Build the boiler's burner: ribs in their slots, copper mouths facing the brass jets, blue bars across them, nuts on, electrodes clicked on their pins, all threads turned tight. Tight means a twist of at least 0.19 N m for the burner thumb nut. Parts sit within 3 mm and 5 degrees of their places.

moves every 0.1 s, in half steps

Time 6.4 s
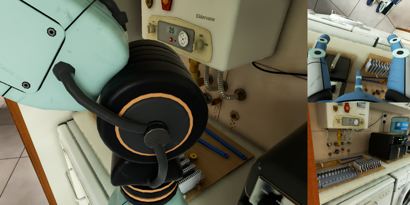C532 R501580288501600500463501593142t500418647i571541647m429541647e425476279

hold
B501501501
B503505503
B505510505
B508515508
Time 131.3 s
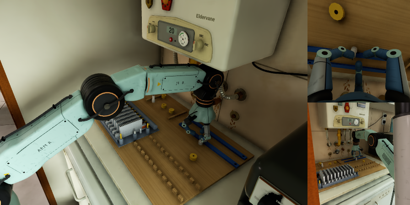C532 R547632410500600499474501596017t500482628i513508628m486508628e468569374

Rt500517491i479488483m521488483
Rt500489508i512508510m488508511
hold
hold
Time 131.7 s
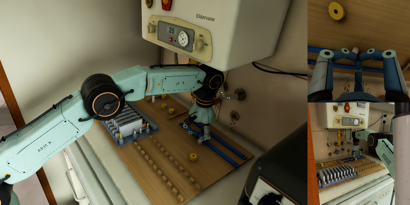C532 R547632410500600499474501596007t500487627i510505627m490505627e468568374

Rt500491506m494504503
Rt500492506
Rt500492506
R500508500502500500500t500492506
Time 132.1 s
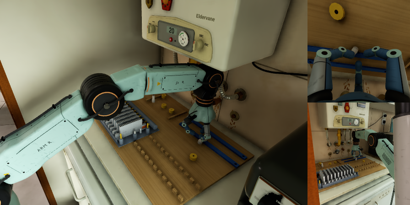C532 R546631410501600499474501596026t500480630i519511633m481510633e467568374

Rt500492507
Rt500492507
Rt500492507
hold
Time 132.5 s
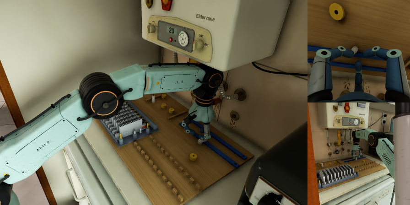C532 R546631410501600500474500596027t500479631i519511633m481511633e467567374

hold
R502508500
R502504500t500493507
R500502502497500497500
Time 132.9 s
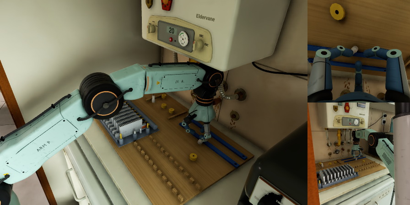C532 R546630410501600500474500596029t500476633i519511633m481511633e467568374

R500504502494500492500
R497506503490500489500t500497503
R499506504487500487500
R499504504484500482500t500500501
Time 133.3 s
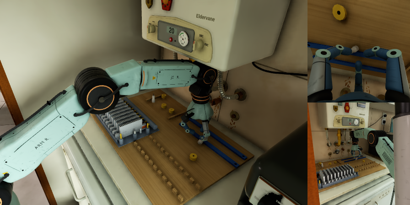C532 R546630410507600494474508596031t500473637i519511633m481511633e464564376

R497502503484500482500t500501499
R498500501484500482500t500503498
R500496500486500482500t500504496
R500492500487500485500t500504497
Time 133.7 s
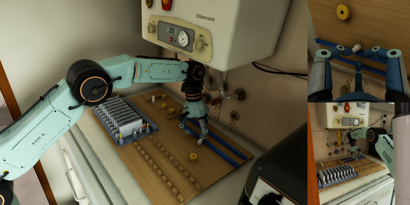C532 R547629410522596481477524594030t500476635i519511633m481511633e458559378

R498492500490500489500
R500492500493500494500t500501499
R500494500
R500496502
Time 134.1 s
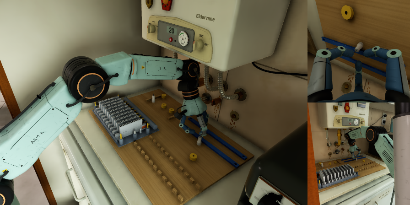C532 R547628410527593476478530593028t500478633i519511633m481511633e457558379

hold
R500500500
hold
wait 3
R503500495
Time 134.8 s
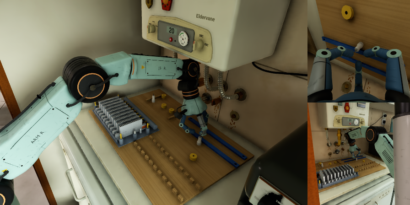C532 R547627410527593476478530593028t500478633i519511633m481511633e457558379

R504502491
R506508485502500500500
R508514483505500503500
R507520487510500511500
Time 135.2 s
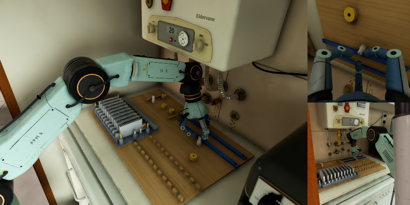C532 R548630407525594479477527594028t500478633i519511633m481511633e458558377

R504528493515500516500
R503528497518500521500
R500524498519500523500
R500516500516500518500
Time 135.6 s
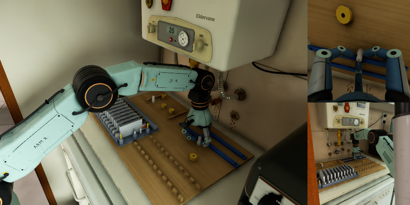C532 R548635406510599491475511596028t500478633i519511633m481511633e463563375

R500510500510500511500
R500504500505500503500
hold
hold
Rt500505500i496498500m505498500
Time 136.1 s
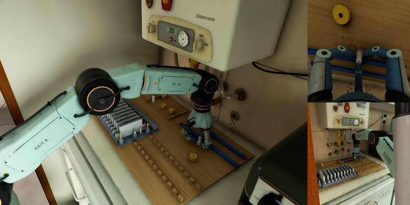C532 R548636406508600494474507596028t500478633i519511633m481511633e465564374

hold
Ri496497500m505498500
Rt500504500i496497500m505497500
Rt500504500i496497500m504497500
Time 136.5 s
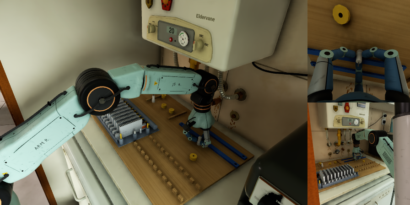C532 R548636406508600494474507596017t500483633i514508633m486508633e465564374

Rt500504500i495498500m505497500
Rt500504500i495498500m505497500
Rt500500499i498500499m502499499
Rt500502498i495498496m505498496
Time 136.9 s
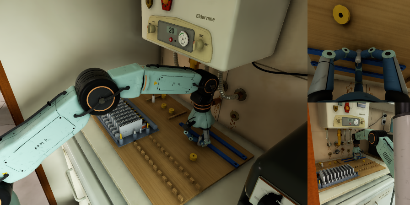C532 R548636407508600495474507596011t500486633i512507634m489506634e465564374

Rt500504496i493496494m507496493
Rt500503497i495497496m506497495
hold
Rt500504498
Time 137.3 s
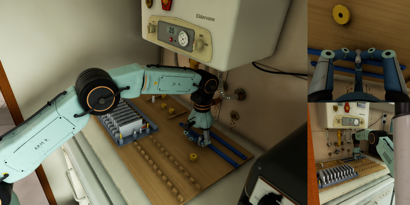C532 R548636406508600495474507596010t500486632i511506632m490506632e465564374

hold
hold
R493498496
R482494490i495497497
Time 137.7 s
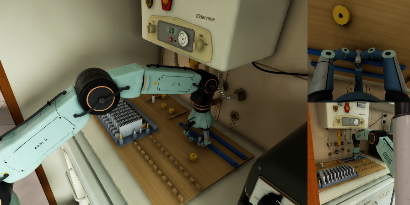C532 R547636406508600494474507596010t500486632i511506632m490506632e464563374

R461486481501500496500t500504497
R441478472501498496500
R416472464m506497496
R403472457500498500500t500505497i494496496m506496496
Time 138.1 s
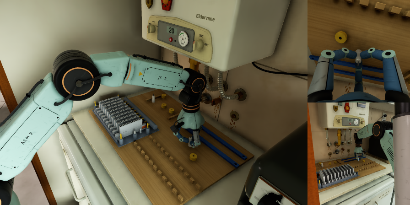C532 R535632400510599495473507596010t500486632i511506632m490506632e452548369

R398480455
R399490458497500503500
R410504462497502505500
R425516470499502506500
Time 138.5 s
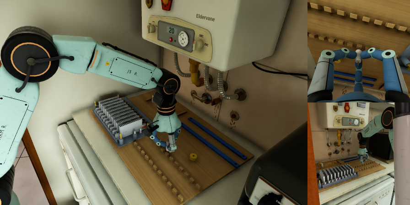C532 R516629392510599495473508596010t500486632i511506632m490506632e435534362

R447518479
R470516487
R487510493t500504497i495497497m505497496
Rt500503498i497497498m504497498
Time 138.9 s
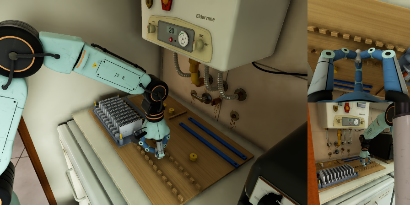C532 R506633388508600495473507596010t500486632i511506632m490506632e431532360

hold
hold
hold
hold
hold
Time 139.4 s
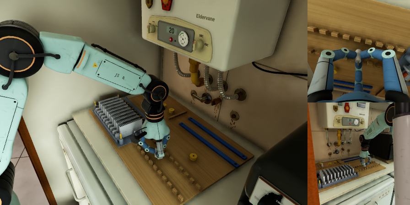C532 R506633388507600494473507596010t500486632i511506632m490506632e431532360

R502504500504500507500
R502508499509500512500
R502512499508502510500
R500510498
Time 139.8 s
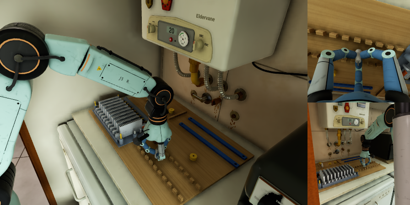C532 R506634388502600498473502596010t500486632i511506632m490506632e434533360

R500508500
R500506500t500503498i497498499m503498498
Rt500501499i499499499m501499499
Rt500499500i501501500m499501500
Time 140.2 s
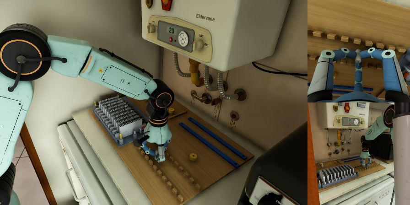C532 R506636388501600499474501597010t500486632i512506632m490506632e434533360

Rt500497500i503502500m497502500
Rt500495500i504503500m496502500
hold
Rt500498500m496502500
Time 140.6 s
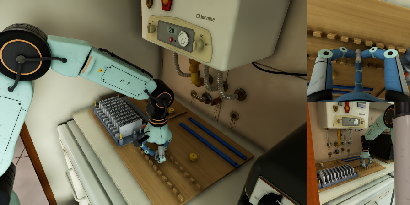C532 R506636388501600499474501597019t500481632i515508632m486508633e434533360

Ri501501500
hold
Rm499501500
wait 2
R500492500t500490500i510506500m491505500
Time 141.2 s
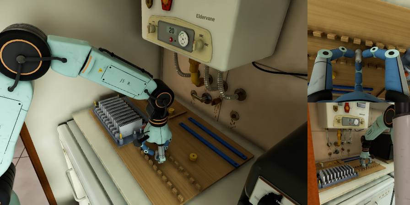C532 R506636388501600499474501597022t500481632i516509632m484509633e434533360

R500484500
R503472503
R511464505
R526470510500502500500
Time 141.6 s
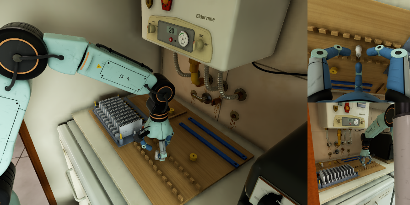C532 R507631388501600499474501597042t500471632i525515632m475514633e433533359

R545482519500504500500
R565502528502506500500
R580516533502508500500
R590524536502508500500
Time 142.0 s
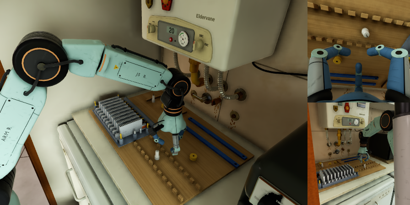C532 R520630394501600500478501598043t500471632i526515632m475514633e444540363

R592524536500508500500
R592522536500508500500
R596518539500508500500
R586514535500508500500
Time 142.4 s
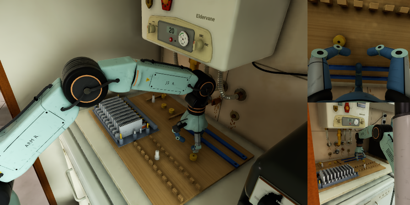C532 R540634402499600499484501599043t500471632i526515632m475514633e462558370

R571510529500506500500
R551506520500504500500
R530502511
hold
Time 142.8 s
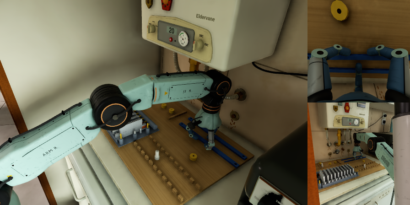C532 R552636406498600499488501599043t500471632i526515632m475514633e473577373

hold
hold
R502500500
hold
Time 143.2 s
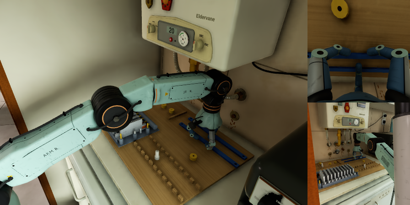C532 R552635406499600499488501599043t500471632i526515632m475514633e473578373

hold
hold
R501504502500502500500
R505510503
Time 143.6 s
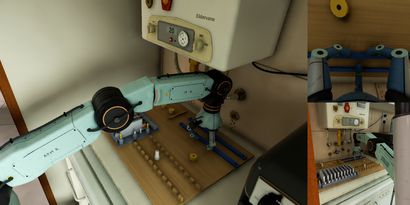C532 R552636407499600499488501599043t500471632i526515632m475514633e473578374

R507518504500502500500
R505524503500502500500
R503520503
R502512500
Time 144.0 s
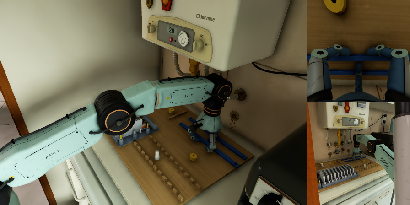C532 R553639407499600499489501599043t500471632i526515632m475514632e474581374

hold
R500510500m499501501
Rt500502500i496498500m503498501
Rt500506500
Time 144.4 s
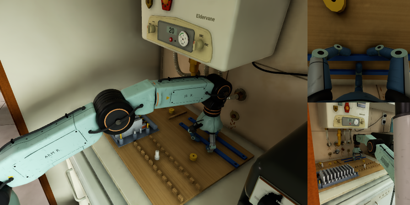C532 R554640407500600500489500599039t500472632i524514632m477513632e474580374

Rm503498501
Ri496498501m503498501
Rt500502501m503498501
Rt500502501i496498501m503498501
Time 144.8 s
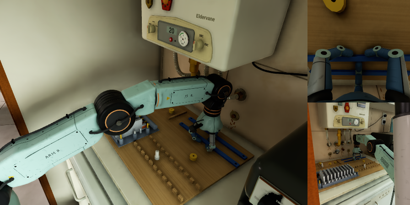C532 R554640407499600499489501599030t500477632i520512632m481511632e474581374

Rt500503501i496498501m503498501
Ri496497501m503498501
Rt500503500i496497500m504498501
Rt500504500i501500500m499501500
Rt500504500
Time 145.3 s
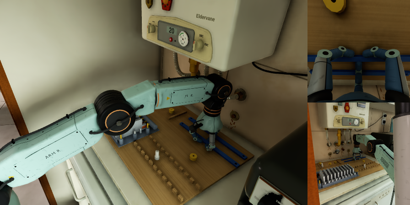C532 R554640407499600499489501599023t500480632i517509632m483510632e474581374

Rt500504500
Rm499500501
Rt500499500i498499500m501499500
Rt500501499i495497498m504497498
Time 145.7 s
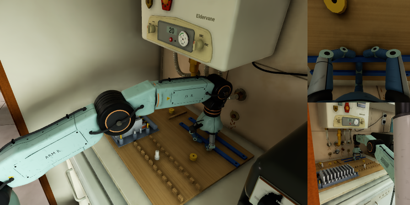C532 R553640407499600499489501599023t500483632i517510632m482511631e474581374

Rm505496498
Rt500503499i496498498m505497498
Rm505497499
Ri497500499
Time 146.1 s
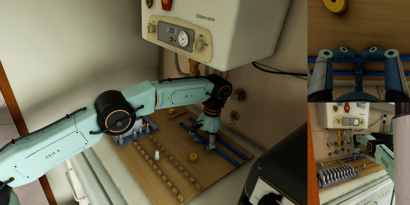C532 R554640407499600499489501599020t500483631i515507631m483510631e474581374

hold
hold
R498502500500502500500
R494496499500506500500
R481484495501514496500
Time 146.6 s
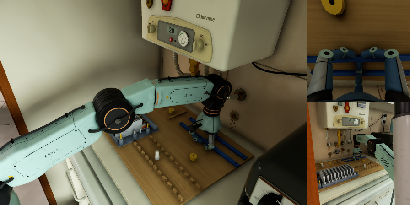C532 R553640407499600499493501600020t500483632i515507631m483510632e474579374

R465474492504526491500i497501499m505496497
R443466489509542488500
R429466487511552486500
R424468492509560490500
